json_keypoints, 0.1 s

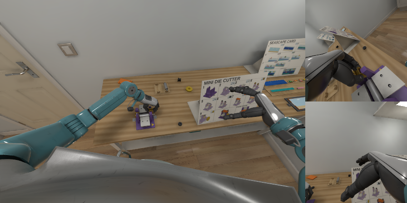R 368 -245 1210, 41 65 -64, 91 -22 35, 96, tips 15 -12 123, 21 106 124, 4 106 125. L 436 72 964, -1 -1 -100, -28 96 0, 18, tips 16 -29 124, 24 -62 126, 7 -62 125. Base. Camera 92 11 1552, 57 9 -82, 15 -99 0
{"right": {"points": [318.8, -322.6, 1287.1, 314.9, -232.2, 1189.3, 420.3, -257.7, 1230.3], "thumb": [15.0, -12.0, 123.1], "index": [21.2, 105.6, 124.3], "middle": [4.0, 106.3, 125.3]}, "left": {"points": [436.7, 72.2, 1083.5, 430.2, 89.8, 963.5, 440.8, 53.2, 963.6], "thumb": [16.0, -29.3, 124.2], "index": [23.5, -62.4, 125.9], "middle": [7.1, -62.4, 125.2]}, "base": [0.0, 0.0, 0.000]}

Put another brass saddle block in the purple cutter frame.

{"right": {"points": [318.7, -322.6, 1287.1, 314.8, -232.1, 1189.3, 420.3, -257.6, 1230.3]}, "left": {"points": [436.7, 72.2, 1078.5, 432.3, 82.7, 958.5, 438.8, 60.3, 958.6], "thumb": [17.8, -59.3, 112.2], "index": [20.7, -43.7, 118.9], "middle": [5.9, -49.1, 118.9]}, "base": [0.0, 0.2, 0.000]}
